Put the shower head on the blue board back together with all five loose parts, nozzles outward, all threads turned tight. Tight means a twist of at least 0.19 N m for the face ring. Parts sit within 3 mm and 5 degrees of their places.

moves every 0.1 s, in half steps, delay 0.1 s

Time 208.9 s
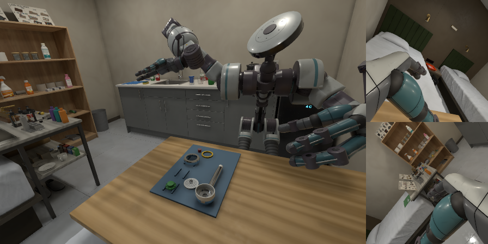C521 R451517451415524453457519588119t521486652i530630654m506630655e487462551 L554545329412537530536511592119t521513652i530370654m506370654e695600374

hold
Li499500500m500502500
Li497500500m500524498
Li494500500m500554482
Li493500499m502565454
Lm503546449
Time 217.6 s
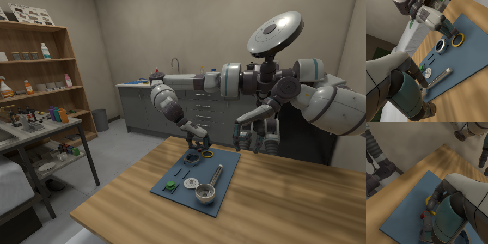C521 R514618443503600499593497464006t524539633i527575636m509554593e452540552 L556588393484588456596503472025t521473653i522411655m508446593e685579363

Rt500503500i500495500
Rt500504500i500495500
Rt500499500i500499500
Rt500502498i500498498m500500498
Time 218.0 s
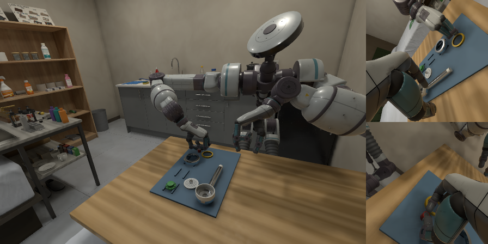C521 R514618443503600499593497464002t524540634i527571636m509554593e452540552 L556588393484588456596504472025t521473653i522411655m508446593e685579363

R498498499m500500496
R498490499t500504499i500497499
R499472494m500500496
R500452488500502500500m500500496
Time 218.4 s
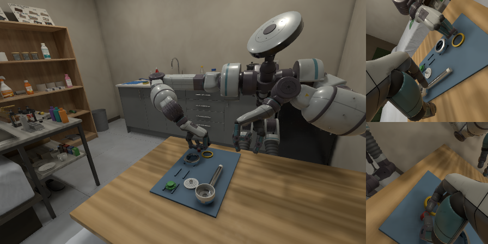C521 R514616442503600499593497464002t524540633i527571636m509554589e452539553 L556588393484588456596503472025t521473653i522411655m508446593e685579363

R498446463500508500500
R497456428500514500500
R496476397501520498500
R495492380501522498500e487638396
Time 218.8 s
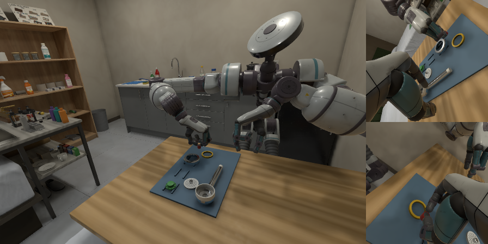C521 R513607433503600498591497458002t524540634i527571636m509554586e451547549 L556588393484588456596503472025t521473653i522411655m508446593e685579363

R497500374500524500500e496624385
R498498372499524502500e503602382
R498498372499526502500
R497500374497526501500
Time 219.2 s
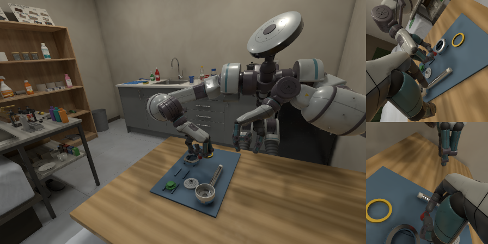C521 R512607407504600499582496443002t524540634i527571636m509554586e449573526 L556588393484588456596503472025t521473653i522411655m508446593e685579362

R497502374497524501500
R497502374499524502500
R496500375499524502500
R497500381498524503500
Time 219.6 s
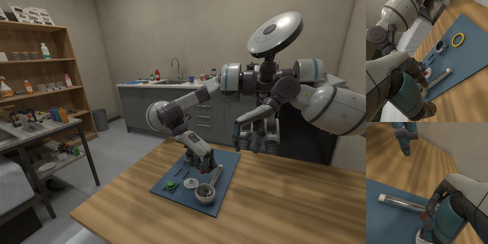C521 R512607378504600499570497429002t524540634i527571636m509554586e454587496 L556588393484588456596503472025t521473653i522411655m508446593e685579362

R497500402496520502500e521510425
R498502437496512502500
R496500469496506502500
hold
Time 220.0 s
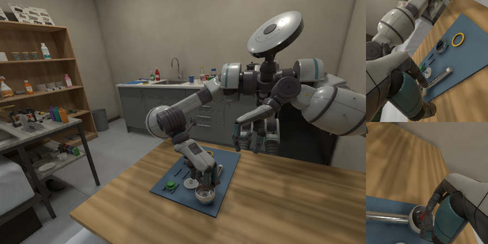C521 R512607364503600498563497422002t524540634i527571636m509554586e458589484 L556588392484588456596503472025t521473653i522411655m508446593e685579363

R497500498
hold
R500502500500500500500
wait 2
R503516499
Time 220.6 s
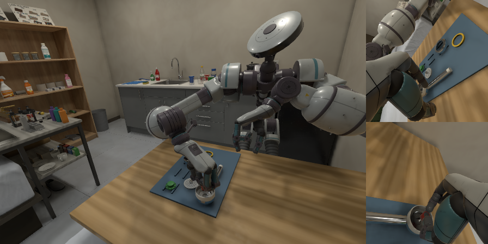C521 R511607363502600497563496422002t524540634i527571636m509554586e458589485 L556588393484588456596503472025t521473653i522411655m508446593e685579363

R504532498499500502500
R504534498
R502522497
hold
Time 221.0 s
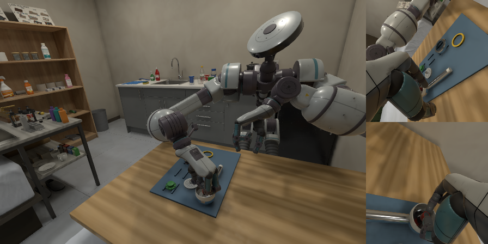C521 R512612363502600497563496422002t524540634i527571636m509554586e459591485 L556588393484588456596503472025t521473653i522411655m508446593e685579363

hold
hold
Rt501502499i501498499
Rt500501500i500499500
Rt500499500i500501500
